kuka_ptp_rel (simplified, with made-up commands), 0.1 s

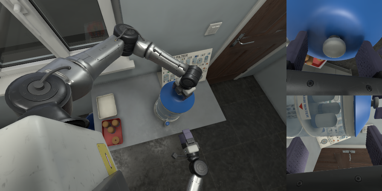R joints 5 19 -34 86 104 -42 -4, 416 -25 1077, 27 94 -19, 5 18 98, 94. L joints 63 38 -86 97 67 -80 -117, 507 181 1172, 0 0 -100, 6 -100 0, 78. Torso joints 697. Base. Head 60 69. Camera 188 48 1820, 18 31 -93, 87 -50 0

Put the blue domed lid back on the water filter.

R: PTP_REL {A1 -0.04, A2 0.04, A3 0.00, A4 0.05, A5 -0.01, A6 0.01, A7 0.02}
L: PTP_REL {A1 1.50, A2 1.63, A3 0.72, A4 2.25, A5 1.51, A6 -1.60, A7 0.15}
L: GRIP(80.4)
